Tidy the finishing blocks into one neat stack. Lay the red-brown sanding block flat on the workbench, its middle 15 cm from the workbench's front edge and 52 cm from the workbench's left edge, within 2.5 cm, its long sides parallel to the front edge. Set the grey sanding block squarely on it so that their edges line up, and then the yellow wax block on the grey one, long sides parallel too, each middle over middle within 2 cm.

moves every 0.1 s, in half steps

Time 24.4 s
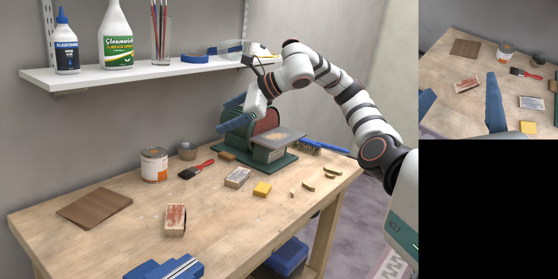C522 R515562464425556535519468593096e607551482

R499498497
R500494496
R500486496e497490501
R500472496e494482504
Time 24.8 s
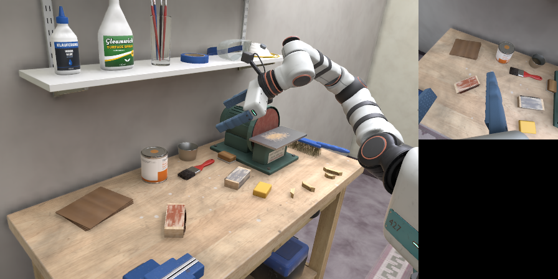C522 R515560464425556534519468593096e607549482

R497460497e497466503
R498452495e504446495
R500446496e509438491
R500450496e504450495
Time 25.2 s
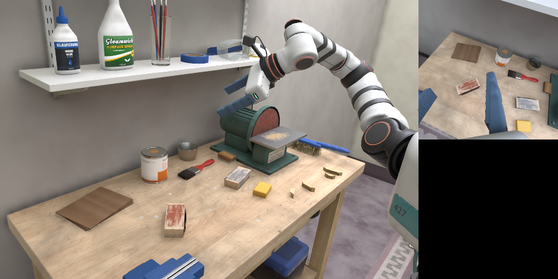C522 R515549464425556535519468593096e609537480

R499456497e497464501
R499460497e497466503
R499460497e497464501
R500462496e497468503
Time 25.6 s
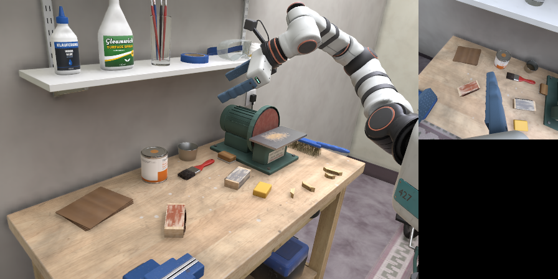C522 R515541464425556534519468593096e609528480

R500462496e497468503
R500460496e497466503
R499460497e497466503
R499460497e497468503
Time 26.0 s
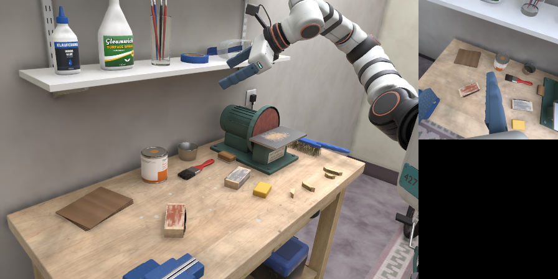C522 R515532464425556534519468593096e609520480

R499460497e497464501
R500462496e497466503
R500470496e489484510
R498482495e483504514
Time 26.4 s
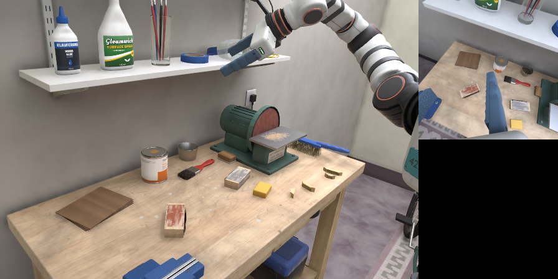C522 R515525464425556534519468593096e608513481

R497494497e490508508
Re497504501
hold
hold
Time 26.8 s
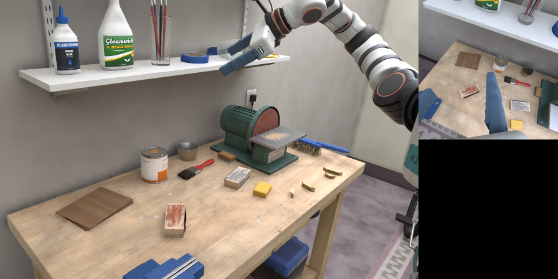C522 R515525464425556534519468593096e607513482

hold
R496498498497502501500
R489502504492504503500
R481510509485508504500
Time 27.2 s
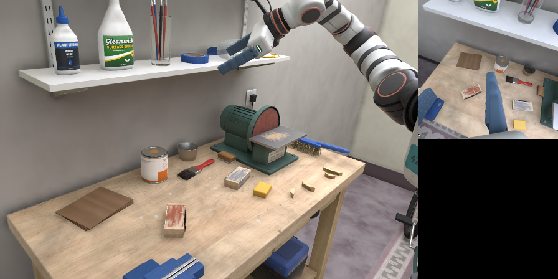C522 R513526465425556534521472594096e606514482

R468518516477514507500
R459530523469520510500
R452544527460524510500e448578513
R445560528455528508500e444588507
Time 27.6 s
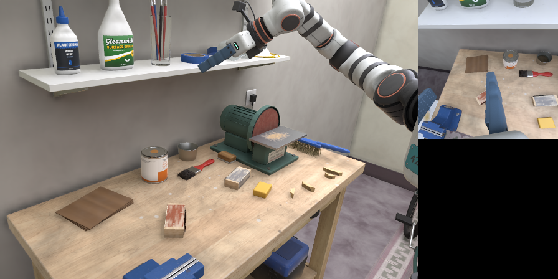C522 R504534471426560530537499593096e599525484

R442582526451534506500e444588496
R443604522446540502500
R446624512446542497500
R454644499446544493500
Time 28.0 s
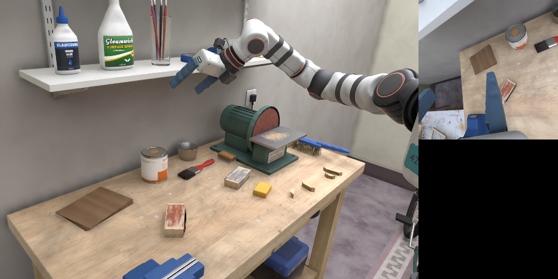C522 R492559476435572525563533571096e586545482

R465658481449546487500
R476666467453544483500
R490666451459542479500
R503662442466538478500
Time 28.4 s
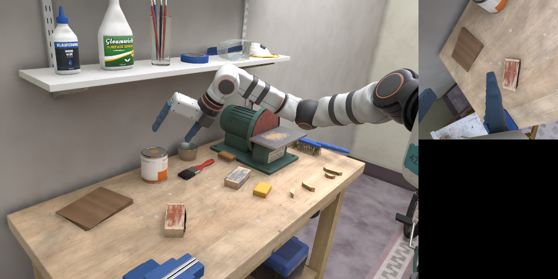C522 R487595469453587516586540532096e577565470

R514650436474534475500
R524632438480528476500
R530610445486522478500
R528584458492516483500
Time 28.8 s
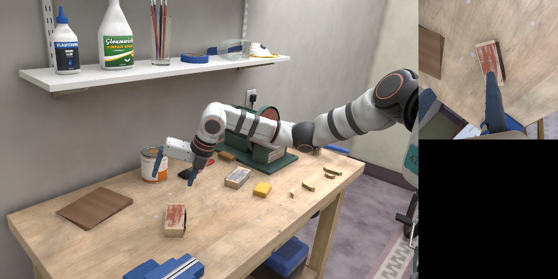C522 R492623456473596511596526509096e573578458

R521554468497510488500
R513526482499506493500
R505506494498502499500
R503498499
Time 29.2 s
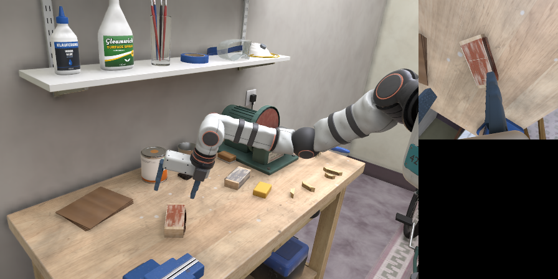C522 R494628453477597511597523505096e573580454

hold
hold
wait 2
R503496497
R504496495
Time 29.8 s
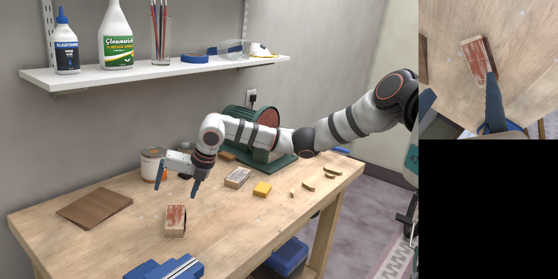C522 R494628453477597511597523505096e573580455

hold
hold
hold
R501514498
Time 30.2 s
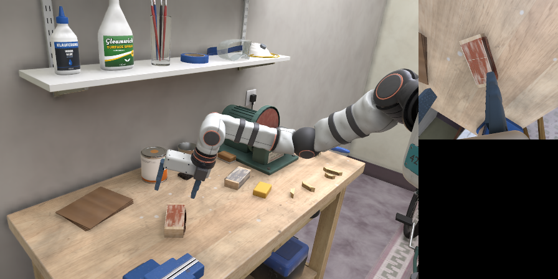C522 R494628453477597511597523505096e573581455

R500534500
R496560500
R494580499501500498500
R492578498
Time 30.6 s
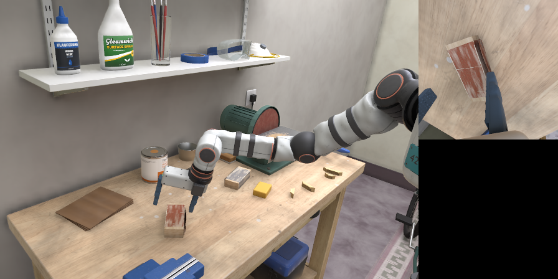C522 R493643454479597511598521505096e572582451

R491566500
R493546501
R494528499
R498512499
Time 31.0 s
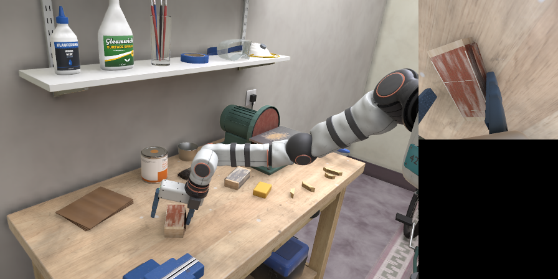C522 R491652454478597511598521505096e568582446

hold
hold
hold
R501498498499500502460
R501498498499500502460
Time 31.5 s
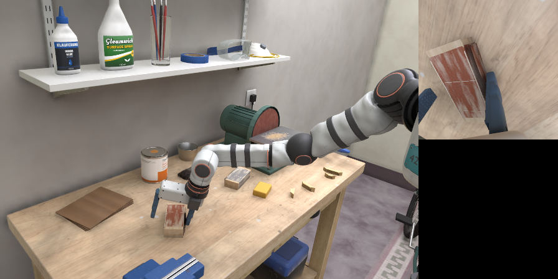C522 R491652454477597511597522505096e568582446

R503498499500500500460
R503498499500500500464
hold
hold
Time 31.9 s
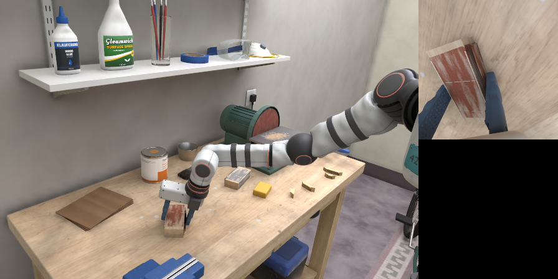C522 R491652454477597511597522505063e568582446

hold
hold
R503482499501500498500
R506466501501502498500
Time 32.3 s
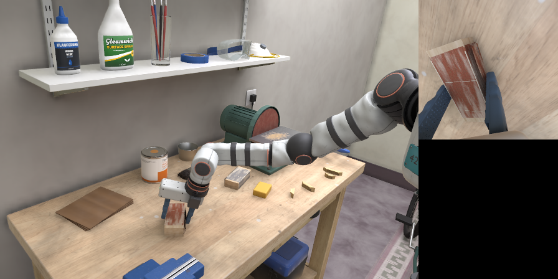C522 R491650454478597511598521505063e569582447

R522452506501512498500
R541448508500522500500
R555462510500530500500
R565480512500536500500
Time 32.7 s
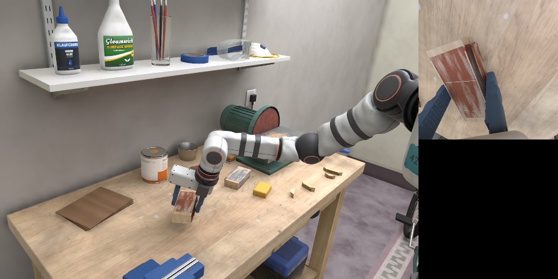C522 R500641456480597515597522488063e576584453

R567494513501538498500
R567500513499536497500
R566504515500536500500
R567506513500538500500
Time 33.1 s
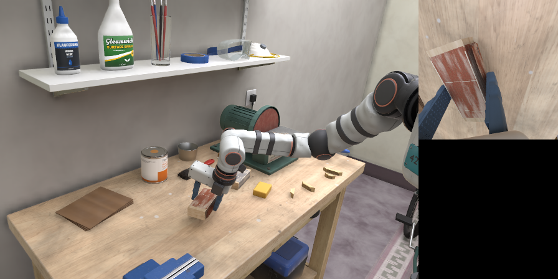C522 R514641459484597520589523461063e587584461

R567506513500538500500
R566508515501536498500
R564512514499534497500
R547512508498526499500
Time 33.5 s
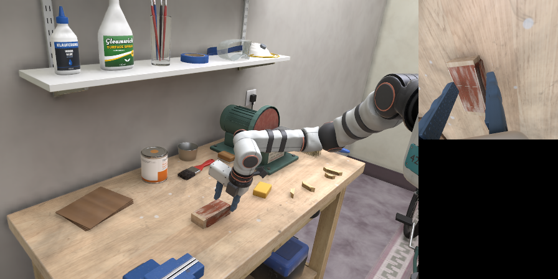C522 R528643463490597523576522440053e595580468

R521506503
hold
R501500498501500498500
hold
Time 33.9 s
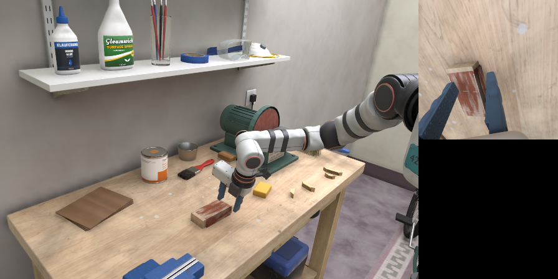C522 R529644463491597523575522437053e597580469

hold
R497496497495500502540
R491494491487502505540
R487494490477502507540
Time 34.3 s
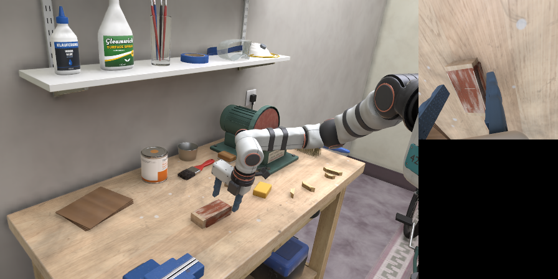C522 R528643462489598516574519435084e597579470

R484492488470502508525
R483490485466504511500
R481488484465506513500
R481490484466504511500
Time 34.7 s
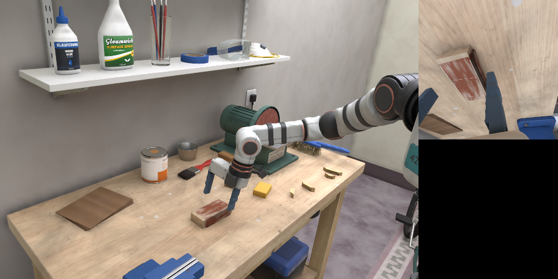C522 R524641459481598492571508430093e597573474

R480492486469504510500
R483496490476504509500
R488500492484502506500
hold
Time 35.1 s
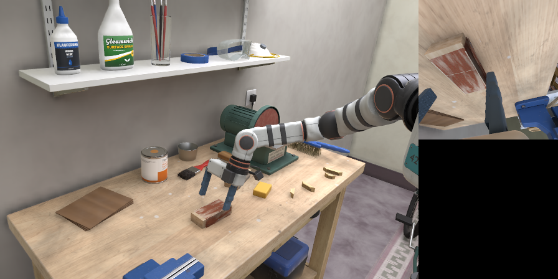C522 R520641458476594477569500428096e597573474

hold
hold
R497512497
R490526498
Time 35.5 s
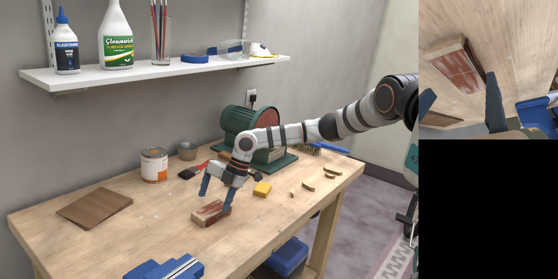C522 R520643457476594477569500428096e597575473

R486538498
R486544498
R489536499
R494522499
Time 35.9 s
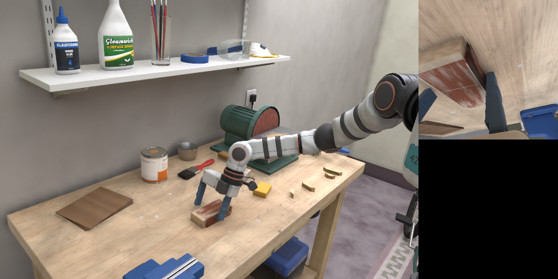C522 R517651458477594476570499428096e593581467

R496510498
hold
hold
hold
R501500498499500502460
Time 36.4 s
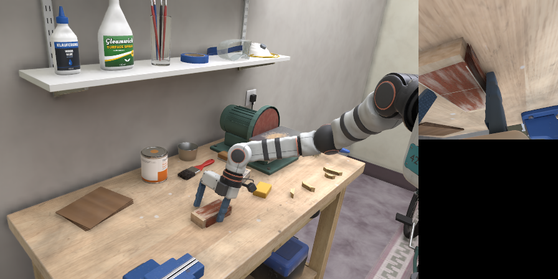C522 R516652458476594477569500428096e593582466

R501500498499500502460
R501498498500500500460
R501498498500500500473
hold
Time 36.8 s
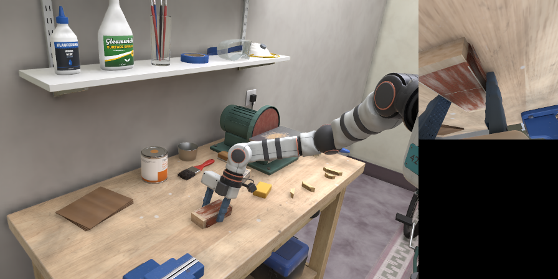C522 R516652458476594476570500428059e593582466

hold
R503498497502500501492
hold
R501498498
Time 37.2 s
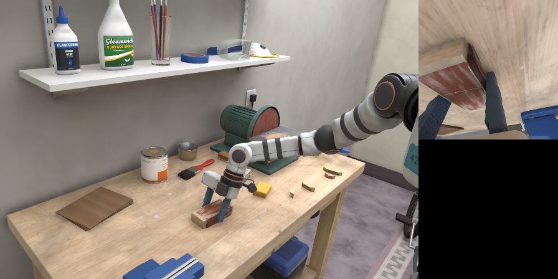C522 R516652458475594477569501428059e593582466

hold
hold
hold
R502484496
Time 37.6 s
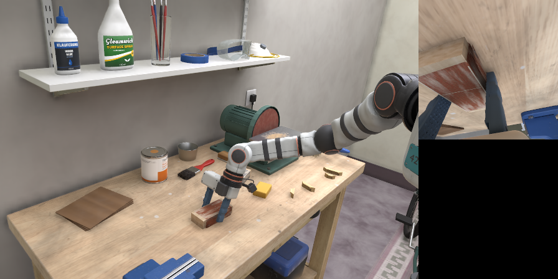C522 R516652457476594477569500428059e593582466

R505466498
R521452507500498500500
R541448512498496499500
R560474517498494499500
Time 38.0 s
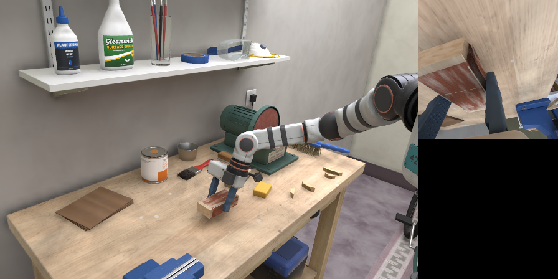C522 R522642459476594477571501429059e598574474

R569506518500494500500
R555518514500496500500
R535514510
R516508503501498498500
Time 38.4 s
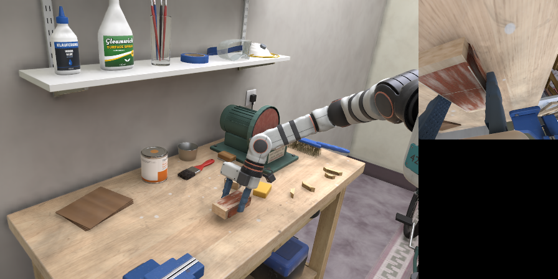C522 R533645463476594476572500431059e604565480

hold
hold
hold
R503508499
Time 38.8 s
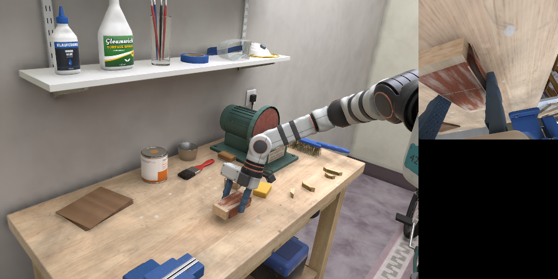C522 R533646463477594476573500432059e604565480

R503516499
R500520500
R500522500499500502500
R501518498
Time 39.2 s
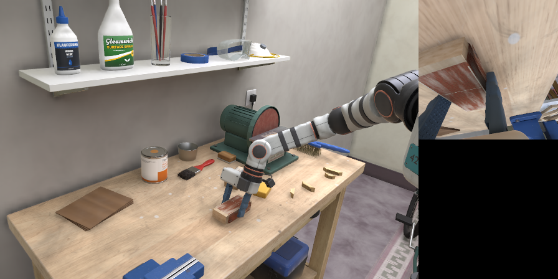C522 R533651463477594475573500432059e605570477

R501510498
R501504498
hold
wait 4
R499500497
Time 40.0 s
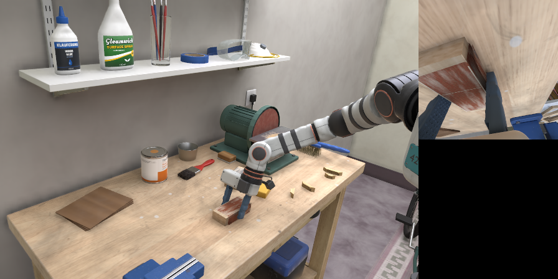C522 R533652463477594475573500432059e605572477

hold
R499500497500500500500
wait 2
R501500498500500500537
hold
